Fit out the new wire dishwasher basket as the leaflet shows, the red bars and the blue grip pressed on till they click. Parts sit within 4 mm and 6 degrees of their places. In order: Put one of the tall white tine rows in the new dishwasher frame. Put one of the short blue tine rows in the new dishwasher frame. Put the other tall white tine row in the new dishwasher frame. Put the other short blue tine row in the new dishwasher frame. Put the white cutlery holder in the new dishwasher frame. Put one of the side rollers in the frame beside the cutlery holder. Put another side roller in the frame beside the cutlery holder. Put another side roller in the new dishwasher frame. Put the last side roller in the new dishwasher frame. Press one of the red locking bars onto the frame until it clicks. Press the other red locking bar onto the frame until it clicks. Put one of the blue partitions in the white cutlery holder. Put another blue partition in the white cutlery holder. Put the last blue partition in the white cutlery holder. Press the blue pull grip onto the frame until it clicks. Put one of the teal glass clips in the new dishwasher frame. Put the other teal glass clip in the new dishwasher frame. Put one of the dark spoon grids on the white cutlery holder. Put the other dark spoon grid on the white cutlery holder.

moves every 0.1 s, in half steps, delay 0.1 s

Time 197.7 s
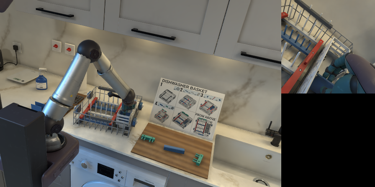C528 R501704561496600509516492598016t515532624i523563625m506563625r490541561l478539555e455589494

Rr500499505e516500482
Rl500501503e528500466
R500498497500500500500l501500502e540500452
Rl501500501e541502451
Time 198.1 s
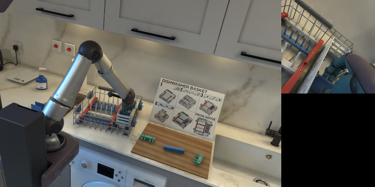C528 R501704561496600509516492598015t515531624i523562625m506562625r490540566l478539559e459589490

Re541504451
Re540506452
Re539508454
Re539510457
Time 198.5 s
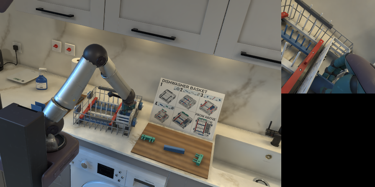C528 R501704561496600508516492598015t515531624i523562625m506562625r490540566l479539559e465590482

Re538512458
R500494500e531512461
R500480503e509502477
R501460506e482488491
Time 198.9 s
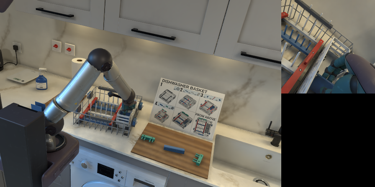C528 R502703561496600509516492598015t515531624i523562625m506562625r490540566l479539559e470591476

R496430509
R484410515
R449418539498502499500
R410444565
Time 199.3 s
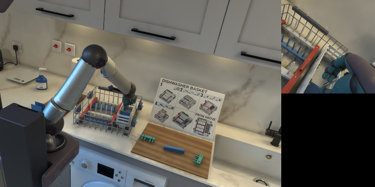C528 R500691563496600509516492598015t515531624i523562625m506562625r490540566l479539559e460586477

R375472589497504500500
R359488597497504500500
R350494593497506498500
R344496584497506498500
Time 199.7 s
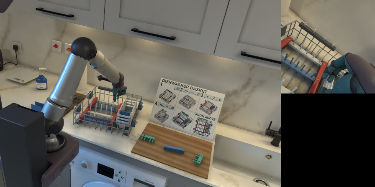C528 R479688578496600506518494598015t515531624i523562625m506562625r490540566l479539559e449583485

R338496572498506499500
R332498560498506499500e395494545
R328498545498506499500e390496531
R324498530498506499500e385496517
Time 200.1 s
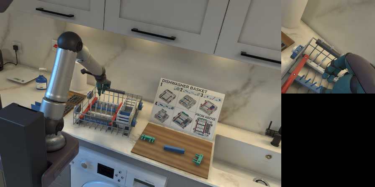C528 R449688590498600505522496597015t515531624i523562625m506562625r490540566l479539559e432582493

R321498510498506499500e382498502
R320496494497506500500e382498488
R322496476497506500500e391498472
R326498459497506500500e401498459
